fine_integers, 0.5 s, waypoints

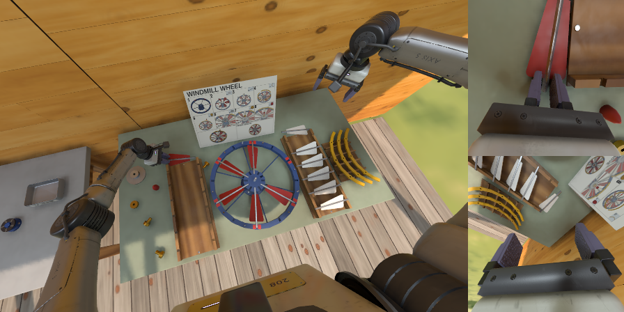R 521 -437 375, 0 0 -100, 68 73 0, 94. L 585 254 13, -7 -40 -91, -99 16 0, 18. Base. Head -15 69. Camera 214 -14 801, 35 -9 -93, -26 -97 0
52075,-43705,37463,11486,29209,0,9400,58468,25407,1343,18122,-21264,3865,1797,0,0,0,-2605,11986

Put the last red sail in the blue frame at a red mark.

52085,-43719,37493,11485,29208,0,9400,58482,25425,1329,18124,-21266,3862,126,0,0,0,-2601,11982
